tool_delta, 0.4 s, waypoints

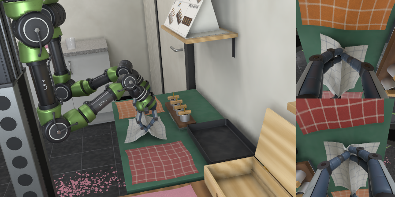R -59 630 1240, 0 100 0, -99 0 -11, 0, tips 0 2 142, 12 15 146, -12 17 145. L -84 629 1447, 0 100 0, 99 0 14, 0, tips 0 -3 142, 12 -15 145, -12 -17 145. Base. Camera 695, -4 37 93, 100 10 0

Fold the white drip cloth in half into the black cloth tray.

R500499484t500509495i500491497m500494498 L501500485t500492495i500510497m500505499 B500500500
